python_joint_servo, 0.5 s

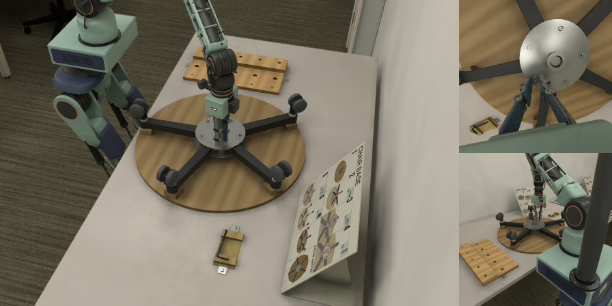R joints 7 56 -36 78 35 58 -35, 556 -282 87, 0 0 -100, 24 97 0, 20. Torso joints 386. Base. Camera 845 -1361 1116, -17 69 -70, 97 25 1
arm.servo_j([0.121, 0.972, -0.625, 1.353, 0.604, 1.007, -0.617])
arm.gripper.move(0.020)
torso.move(0.386)
base.move(0.000, 0.000, 0.000)

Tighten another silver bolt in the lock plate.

arm.servo_j([0.126, 0.986, -0.617, 1.353, 0.609, 0.993, -0.620])
arm.gripper.move(0.016)
